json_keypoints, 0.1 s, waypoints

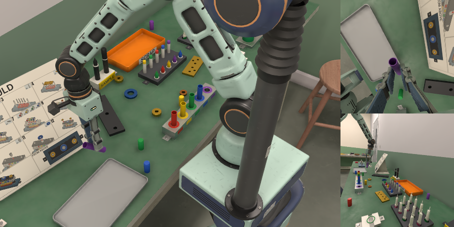R 392 211 115, -14 0 -99, 99 -3 -14, 17. Base. Camera -331 665 1051, 48 -52 -70, -73 -68 1
{"arm": {"points": [408.5, 211.3, 233.3, 373.1, 211.6, 117.2, 410.0, 210.4, 111.9]}, "base": [0.0, 0.0, 0.000]}

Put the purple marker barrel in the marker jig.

{"arm": {"points": [408.1, 212.9, 233.3, 377.4, 211.6, 116.4, 405.6, 210.5, 112.5]}, "base": [1.7, -15.7, 0.000]}
